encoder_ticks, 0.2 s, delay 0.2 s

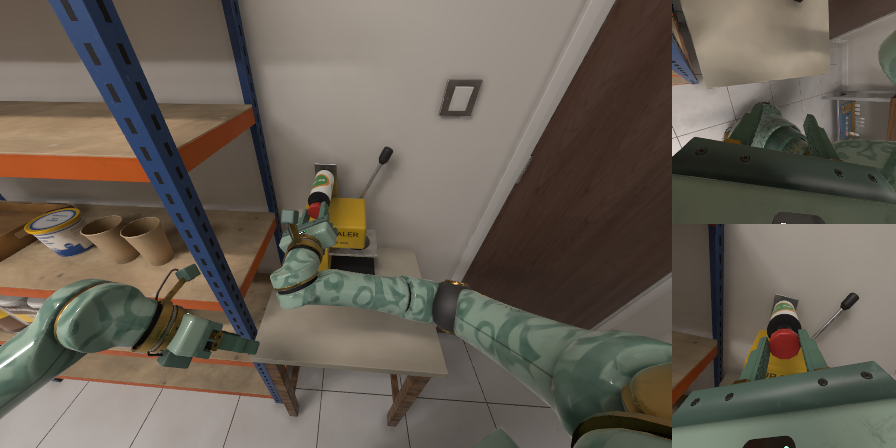R joints 53 19 -64 107 -2 -120 -93, 592 -151 338, 90 -44 1, -39 -80 46, 40. L joints 57 42 -58 120 -120 84 -3, 398 59 226, -6 -62 -78, -66 -56 50, 58. Torso joints 299. Base. Head -22 38. Camera 160 -32 647, 73 -29 -62, -37 -93 0
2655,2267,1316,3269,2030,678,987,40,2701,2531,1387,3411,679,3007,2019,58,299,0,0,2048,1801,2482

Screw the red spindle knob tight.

2556,2210,1434,3262,1880,812,1436,35,2700,2531,1387,3407,681,3007,2015,58,299,0,0,2048,1801,2482
